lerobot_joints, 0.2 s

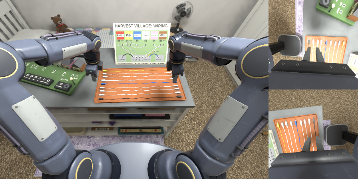R joints -15 28 -7 91 -28 69 -69, 480 -222 190, 0 -17 -98, -100 0 0, 18. L joints -5 28 8 91 -35 72 -64, 481 218 191, 0 17 -98, 100 -1 0, 18. Torso joints 538. Base. Head 0 54. Camera 36 0 696, 58 0 -81, 0 -100 0
{"right_j1.pos": -14.6, "right_j2.pos": 28.0, "right_j3.pos": -6.6, "right_j4.pos": 90.8, "right_j5.pos": -28.5, "right_j6.pos": 69.2, "right_j7.pos": -69.0, "right_grip.pos": 17, "left_j1.pos": -4.9, "left_j2.pos": 28.3, "left_j3.pos": 7.6, "left_j4.pos": 90.6, "left_j5.pos": -34.8, "left_j6.pos": 72.0, "left_j7.pos": -64.2, "left_grip.pos": 16, "t1.pos": 538.2, "forward.pos": 0.0, "left.pos": 0.0, "turn_left.pos": 0.0, "pan.pos": 0.0, "tilt.pos": 54.5}

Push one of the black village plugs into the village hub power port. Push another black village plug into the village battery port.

{"right_j1.pos": -15.1, "right_j2.pos": 28.5, "right_j3.pos": -7.1, "right_j4.pos": 91.2, "right_j5.pos": -29.6, "right_j6.pos": 68.9, "right_j7.pos": -68.2, "right_grip.pos": 17, "left_j1.pos": -5.6, "left_j2.pos": 28.7, "left_j3.pos": 7.2, "left_j4.pos": 91.1, "left_j5.pos": -36.0, "left_j6.pos": 71.9, "left_j7.pos": -63.1, "left_grip.pos": 16, "t1.pos": 538.1, "forward.pos": 0.0, "left.pos": 0.0, "turn_left.pos": 0.0, "pan.pos": 0.1, "tilt.pos": 54.5}
